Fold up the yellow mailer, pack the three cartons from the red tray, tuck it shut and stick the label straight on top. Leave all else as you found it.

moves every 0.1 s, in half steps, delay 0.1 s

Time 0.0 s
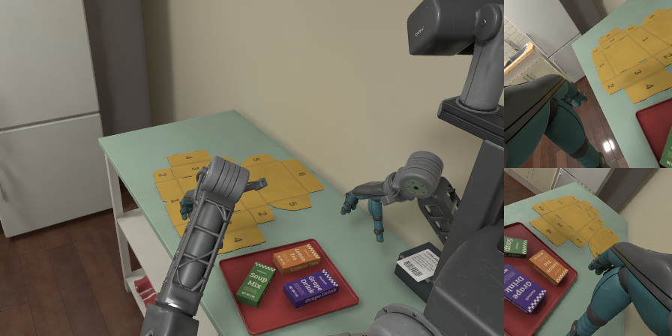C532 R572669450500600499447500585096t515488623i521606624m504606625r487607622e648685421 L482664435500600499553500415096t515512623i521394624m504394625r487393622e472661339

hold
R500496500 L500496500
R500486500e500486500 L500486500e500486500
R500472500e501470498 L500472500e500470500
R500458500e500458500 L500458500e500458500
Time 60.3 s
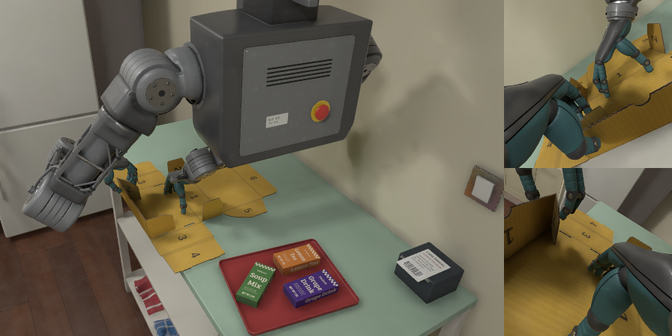C532 R448716527487599496445496583096t514487622i521603625m504603625r488604622e548649547 L410703529526594521425534443047t515485623i521420625m503427625r488425622e407645427

R513520494m498486504 L502488494520500471500t499497501i500502501
R507502494495502496500t504507501i500499500m498484503r500500499e494496504 L500488496519500473500i500507501
R483492478499498493500t503506501m497483502r500498500e469494496 L496492494514500482500
R458488455499490491500t498500502i500499501e445496480 L491498494
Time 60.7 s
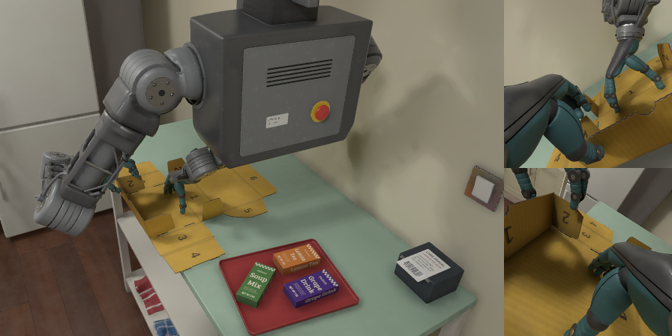C532 R447715525490599496444497583090t518493623i521603625m502593628r488604622e546648548 L411700529544582535435557450052t515488624i521420625m504421625r487420622e410648428

R436490433501484492500t497498501m500495499e427498462 L484500491t500497500
R432498434503484493500t497497500m502510498 L483498495t500499500
R446508448505486493500m502514498e443504449 L483498504
R464516462502490494500t499499500m502513498e468512450 L478498517
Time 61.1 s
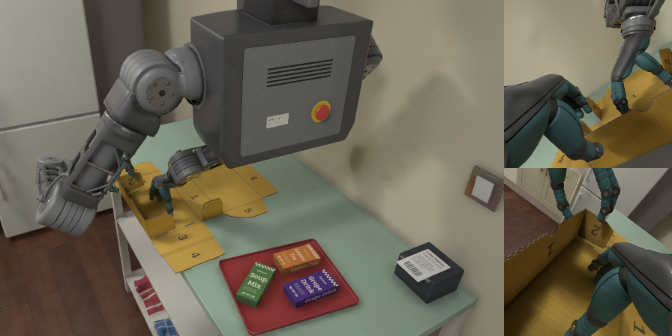C532 R435714513496600498435499576094t515491624i521604625m503596626r487604622e532648539 L407699528545582535435557450050t515485624i521421625m504421625r487420622e409648429

R484522481m501507499e492514460 L466498540
R499524493e505514472 L455498564
R505530498e513514479 L448502580500492500500
R510538497m502502501e512516481 L448510585500482500500
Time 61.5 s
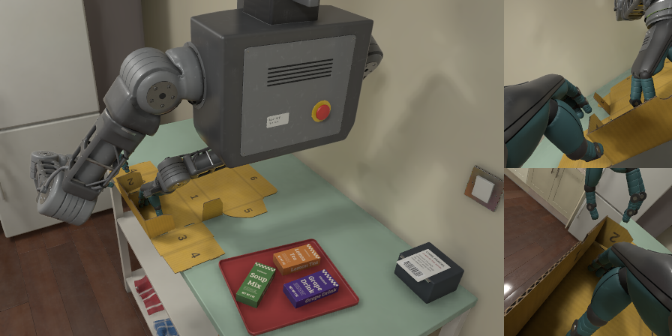C532 R432716510496600500434497575096t514489623i521604625m502601624r487604622e532651532 L399699540544582536436557449050t515485624i521421625m504421625r487420622e406647443

R510538496t501502501e510512487 L456518582500472500500
Rt502503501m504504502 L465524576500466500500
R513538494497498497500t503504501 L469528572500462500500
Rm505505502 L470526570500462500500
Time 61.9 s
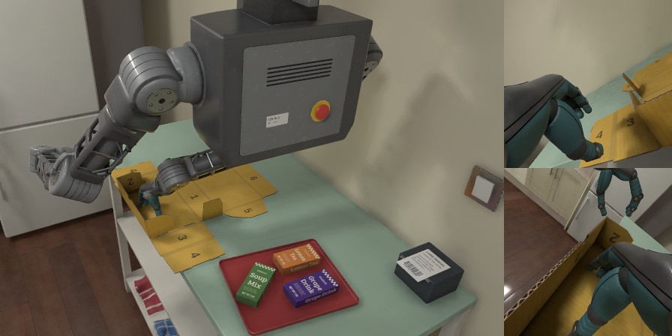C532 R432716510496600500434497575096t513488623i521604625m501601624r487604622e532652531 L390703557536582545449558436050t515485624i521421625m504421625r487420622e408647457

Rt504504502m505505503 L473522560499466502500
Rt504504502m506505503 L480518548499472502500
R512538496m506506503 L488512525
Rt504504501 L497504507500494500500
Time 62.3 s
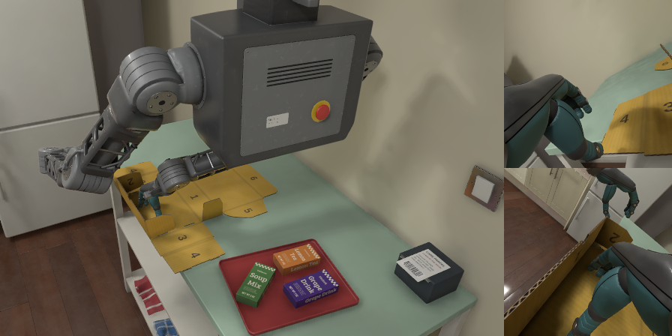C532 R432716510496600500434497575096t514489623i521604625m502602625r487604622e532652531 L386706568527582551462557428050t515485624i521421625m504421625r487420622e411647463

Rm507506502
Rt504505501
Rt504506502m507507501 L500502496
Rt504506502m507507501
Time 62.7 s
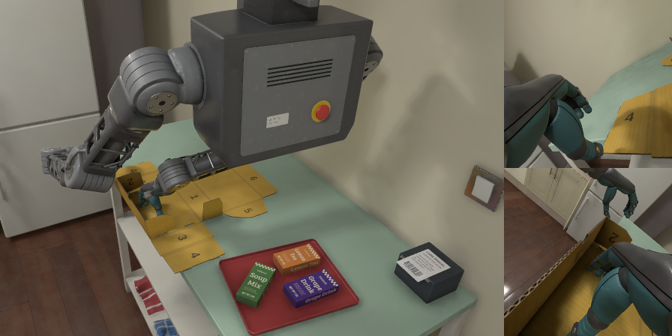C532 R432716510496600500434497575096t514489623i521604625m503602625r487604622e532652531 L385707568526582551462557427050t515485624i521421625m504421625r487420622e411647463

L500514500
Rt505507502 L503538503
L508552507
Rm503501501 L514550508
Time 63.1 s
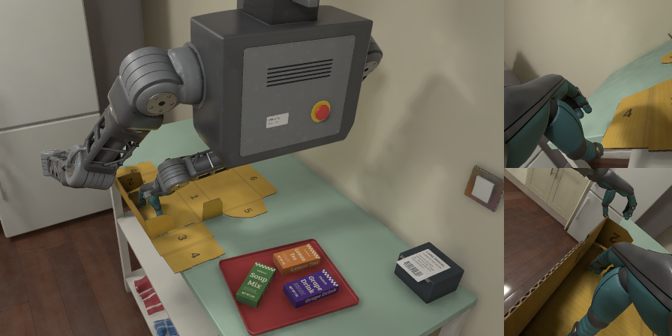C532 R432716510496600500434497575096t513489623i521604625m506608625r487604622e532652531 L385711569526582551462557427050t515485624i521421625m504421625r487420622e411645470

Rt506507502m503500501 L521532511
Rt507508503m502499502 L527512513
Rm502498502 L525486512
Rm501497502 L519462506
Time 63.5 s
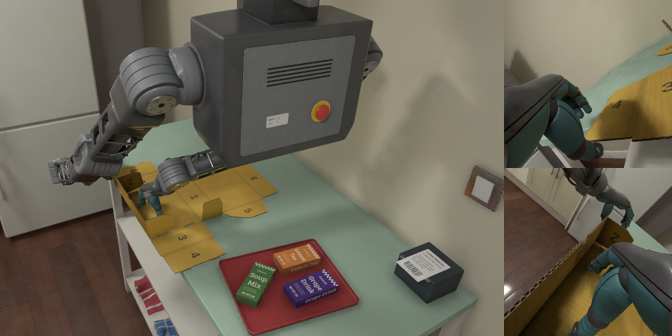C532 R432716510496600500433498575096t514489623i521604625m506608625r487604622e532652531 L390716572526582551462557427050t514486624i521421625m504421625r487420622e414645472

Rm501496502 L515442500e495522438
Rt503510503i500495502m499496502 L517436494t502497500
Rt502518504i499490503m499492502 L519436486t503496500
Rt502524504i499487503m499491501 L523438481t503494500
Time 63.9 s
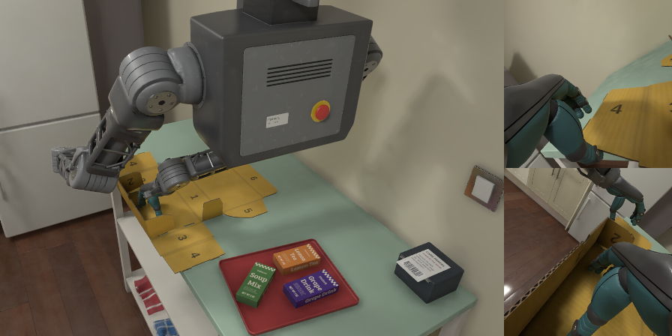C532 R432716510496600499433497574096t512490623i521599626m504608625r487604622e532652531 L392703571526582550462557427055t513490624i521421625m504421625r487420622e412649459

Rt503522504 L527440476t504493500
Rt503519504i500494501 L531442472t504492500
Rt504516504i500497501m501492502 L532446468t504491500
Rt504514503m501493502 L534450464t504490500
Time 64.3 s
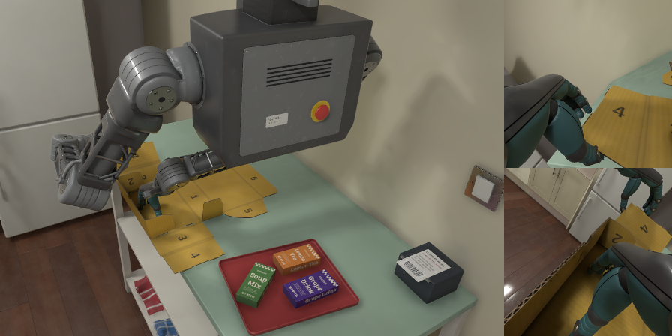C532 R432716509496600499433498574096t511490623i520597627m503608624r487604622e532652531 L396693566526582550462557427055t514490624i521421625m504421625r487420622e411650446

Rt504512503i501499500 L536456459t504489500
Rt504509503i501500500 L540464454t504488500e497494432
Rm501494502 L544472451t504487500e499492433
Rt503513503i501498500m501493502 L544480449t504487500e503492434
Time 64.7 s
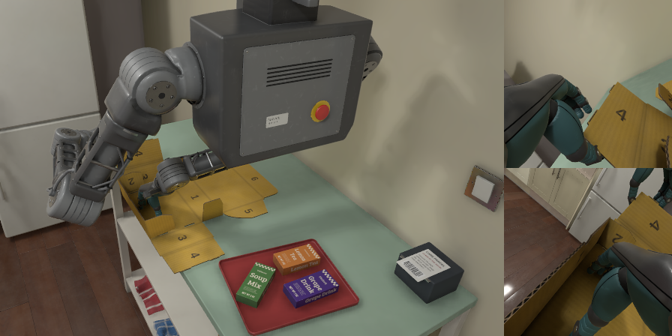C532 R432716510496600499433498574096t512489623i520598626m503607624r487604622e532652531 L403685557526582551462557427054t514489624i521421625m504421625r487420622e411649432

L545486447t504487500
Rt503511503i501499500 L548492446
L548502446t505490499
Rt503509503i500500501 L538516444
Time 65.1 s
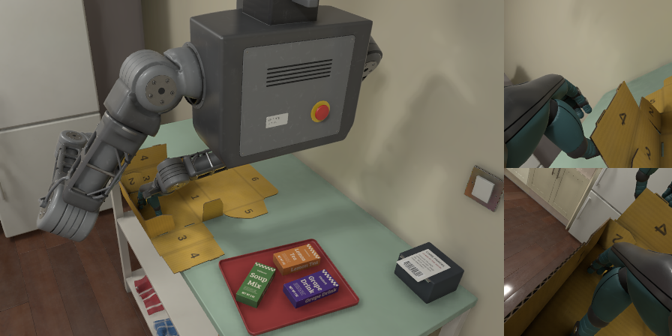C532 R432716510496600499433498574096t512489623i521598626m503607624r487604622e532652531 L411683546526582551462557427043t516478624i521421625m504421625r487420622e413648419

Rt503510503 L534528449t502500500
L528540457t501504500
Rt503508503i501501500m501494502 L521536470t501507501
Rt503506502i501502500 L510522485t501509501
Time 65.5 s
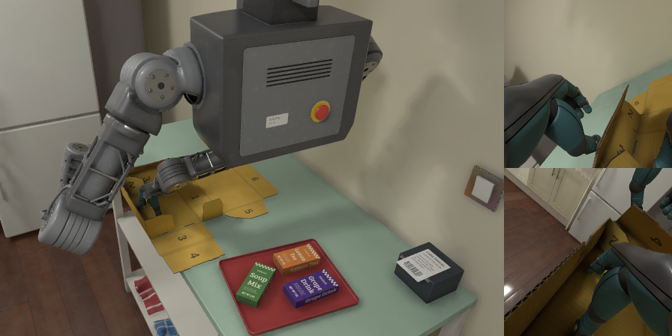C532 R432716510496600499433498574096t512489623i520598626m502607624r487604622e532652531 L417688537526582551462557427039t517475623i521421625m504421625r487420622e419648412

Rt503505502i501502499m501495502 L497502503t500511501
Rt503504502i501503499 L482484523t500512501
Rt503505502 L466470540t499512501
Rt503508503i501502500m502494502 L459460554t499510501
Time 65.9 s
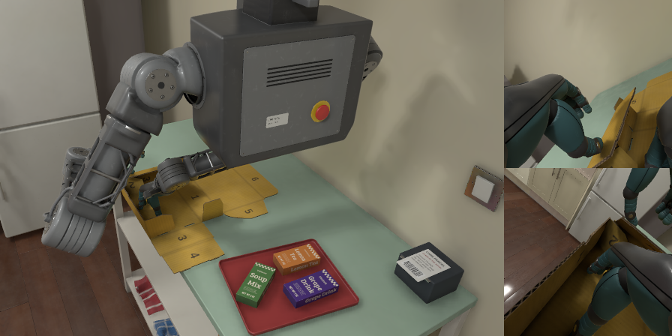C532 R432716510496600499433498574096t512489623i520598627m503607624r487604622e532652531 L414686541526582551462557427048t517484624i521421625m504421625r487420622e416648416

Rt503512503i501500500m501493502 L454456566t499508500e456494566
Rt503515504i500498501m501492502 L450456577t499504500
Rt503516504i500497501 L450464575t499501500
Rt503521504i500494501m502490502 L462472562t499496500
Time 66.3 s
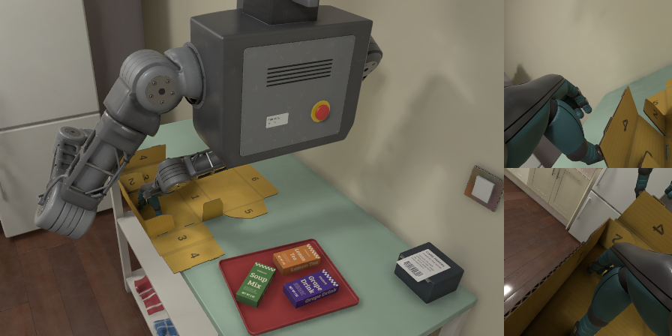C532 R432716510496600499433498574096t512489623i520598627m502607623r487604622e532652531 L405678554526582551462557427056t515491625i521421625m504421625r487420622e408647431

Rt503519504i501496501m502491502 L482480529497502503500t500509500i500486500m500486500r500486500
Rt503514503i501498500m502492502 L507480488489504506500t500513500i500483500m500482500r500483500
R513524501t503512503i500499500m501493502 L533484451481506510500
R507502503t503507502i500502499m501495502r500501500 L552490426477508514500
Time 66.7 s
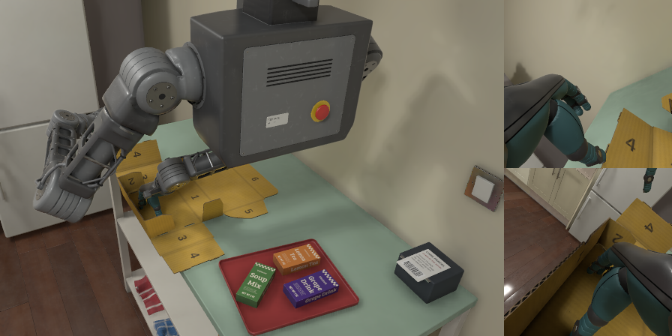C532 R432716510496600499433499574096t512490623i521599626m503608624r487604622e532652531 L403673556524587544458550424082t515502625i521405625m503405625r487404622e403643432

R510470506t503510501i500492499m501484502r500489500 L564500416477512514500
R517430511t502513500i500490499e515492532 L569510416477516514500
R526400515i500491499m500488500r500489499e522488541 L572518419478518513500
R535394514t500509500i500489500m500488500r500489499e524488542 L575526422480520513500
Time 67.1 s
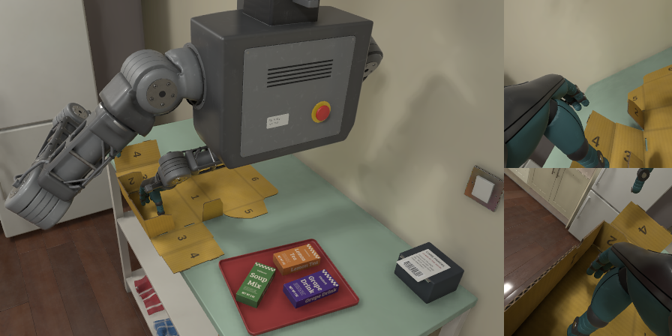C532 R435703512497600498433499575073t515503624i521589625m504592626r488593622e535651537 L417675538518595527446532422085t515504625i521404625m503403625r487403622e399635419

R555414509505500498500t500513500i500487500m500488500r500489500e531492536 L576536429481524516500
R580446504510502496500t500514500i500487500m500488500r500488500e544500531 L575544444481528516500
R601474500516502493500i500488500m500488500r500488500e557504525 L573548454482530517500
R612494496517500494500t500509500i500495500m500489500r500488500e563506521 L573550458482530517500
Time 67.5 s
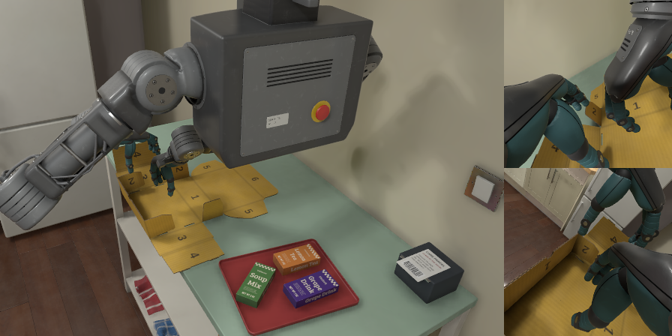C532 R450690513499600505434496575044t515517624i521575625m504578626r488579621e544650544 L432683524510599512429515431085t515504625i521404625m503403625r487403622e397632416

R613502494518500492500t500502500i500495500m500495500r500495500e564504517 L567546462484528517500
R611504493518502492500t500502500m500497500r500496500e561502514 L555540471486522514500
R597502494517502494500t500499500i500499500e551500512 L536528480490516509500
R578504495513500494500t500510498i500495499m500495499 L517514490
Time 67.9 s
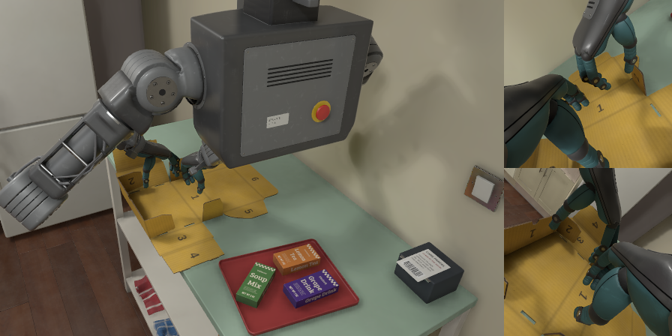C532 R473690512503598517434489574036t515520624i521570625m504571626r488572621e556650547 L443691518501600501418501443085t515504625i521404625m503403625r487403622e399636420

R551504497509500495500t500503500i501500500m500499500
R522502498t500510498i500495499m500497499
Rt500498501i500502501m500502500
hold
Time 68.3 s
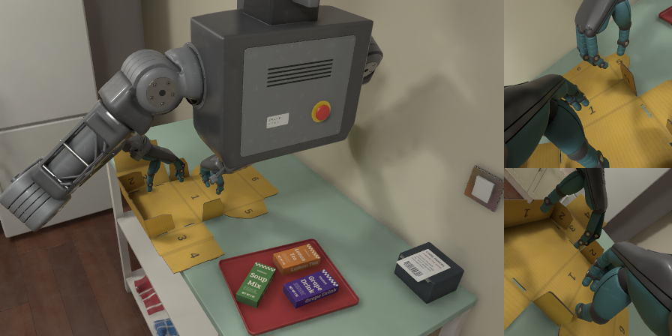C532 R480690512504598521433487574026t515527623i521567625m504569625r488571621e560651548 L443692517501600500418501443085t515504625i521404625m503403625r487403622e399636420

R500500500
L500500500
Rt500499500
L498498504
hold
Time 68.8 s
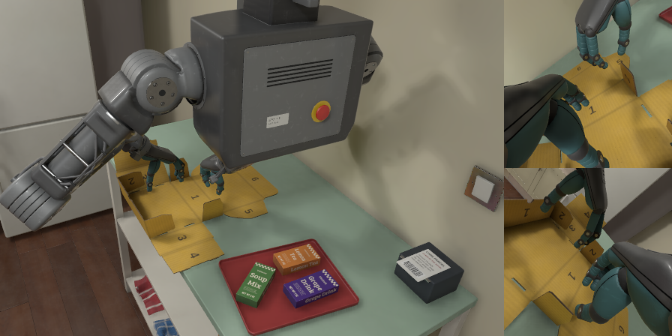C532 R480690512505598521433488574032t515524624i521570626m504571625r488571621e560651547 L443691517501600500418501443085t515504625i521404625m503403625r487403622e399636420

hold
hold
R508510490502502501500 L504520495
R514522482 L510542491
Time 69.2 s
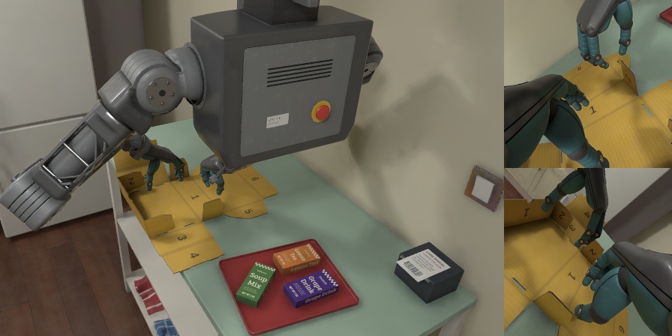C532 R480690512505598521434487574032t515523624i521570626m504571625r488571621e560651547 L443691518501600501418501443085t515504625i521404625m503403625r487403622e400636420

R514532482500502500500 L518566483
R508534490 L520578482
R502534501 L518578483
R498534506e502498501 L515568484
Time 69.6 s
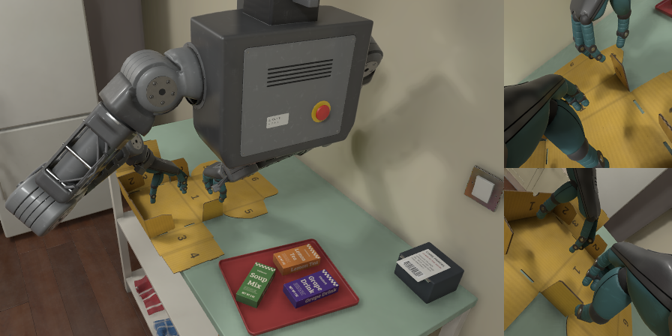C532 R482697509505598521435487574032t515523624i521570626m504571625r488571621e562652545 L446705514501600500418501443085t515504625i521404625m503403625r487403622e404640418

R493530512e498496506 L507556492
R490522515t500505500i500493500m500495500r500495500 L503546497
R493512512 L503534497
Rt500505500i500493499r500495500 L504526491
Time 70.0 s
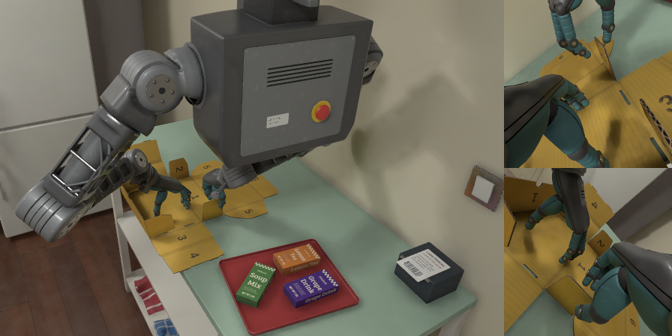C532 R481702511505598521435487574028t515525624i521567626m504568625r488569621e562652545 L448715513501600501418501443087t515505624i521404625m504403625r487403622e407642419

Rt500505500i500493499m500495500r500495500 L502534484t500497500m500500501
Rt500504500i500494500m500495500r500495500 L504540480t500496500
Rt500504500r500495500 L502542479
Rt500505500i500495500m500495500r500495500 Lt500494501i501499500m501499502
